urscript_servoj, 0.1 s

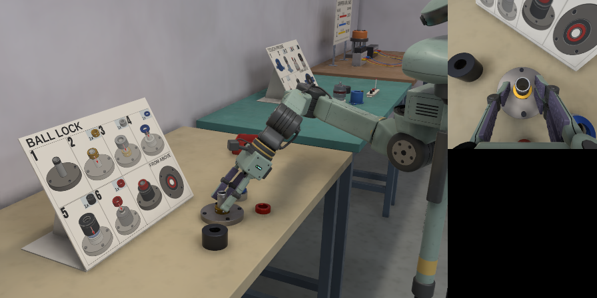R joints 7 101 -78 125 -109 76 66, 508 448 906, 33 52 -79, 84 -54 0, 46. Torso joints 579. Base. Camera -257 1260 1423, 65 -69 -32, -73 -69 0
servoj([0.1138, 1.7598, -1.3689, 2.1881, -1.8955, 1.3294, 1.1554])
rq_move(158)
set_torso([0.579])
set_base([0.000, 0.000, 0.0000])

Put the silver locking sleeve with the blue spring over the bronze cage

servoj([0.1203, 1.7922, -1.3061, 2.1641, -1.8270, 1.3523, 1.1246])
set_base([0.000, 0.000, 0.0001])
